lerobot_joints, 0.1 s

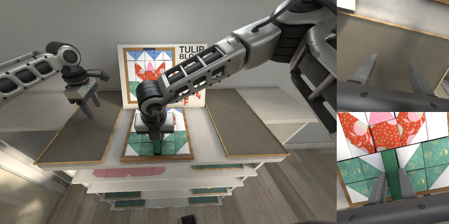R joints 110 15 -116 112 -91 66 104, 386 -23 49, 19 -2 -98, -15 -99 0, 23. L joints 84 35 -77 77 83 -98 -58, 533 209 92, 0 0 -100, -99 15 0, 60. Torso joints 331. Base. Head -11 42. Camera 122 -15 410, 73 -14 -67, -18 -98 0
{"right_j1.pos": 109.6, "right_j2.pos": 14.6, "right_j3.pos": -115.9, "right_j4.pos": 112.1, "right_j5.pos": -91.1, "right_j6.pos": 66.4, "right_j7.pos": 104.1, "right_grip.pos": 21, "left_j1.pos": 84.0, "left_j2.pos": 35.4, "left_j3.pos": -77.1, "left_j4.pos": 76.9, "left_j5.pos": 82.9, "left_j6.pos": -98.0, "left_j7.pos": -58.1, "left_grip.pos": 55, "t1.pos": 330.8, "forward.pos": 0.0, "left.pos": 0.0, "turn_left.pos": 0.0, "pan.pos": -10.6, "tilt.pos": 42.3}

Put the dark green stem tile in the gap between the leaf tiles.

{"right_j1.pos": 108.9, "right_j2.pos": 14.4, "right_j3.pos": -116.4, "right_j4.pos": 111.9, "right_j5.pos": -92.0, "right_j6.pos": 65.9, "right_j7.pos": 104.5, "right_grip.pos": 10, "left_j1.pos": 84.0, "left_j2.pos": 35.4, "left_j3.pos": -77.1, "left_j4.pos": 76.9, "left_j5.pos": 82.9, "left_j6.pos": -98.0, "left_j7.pos": -58.1, "left_grip.pos": 55, "t1.pos": 330.8, "forward.pos": 0.0, "left.pos": 0.0, "turn_left.pos": 0.0, "pan.pos": -10.5, "tilt.pos": 42.4}
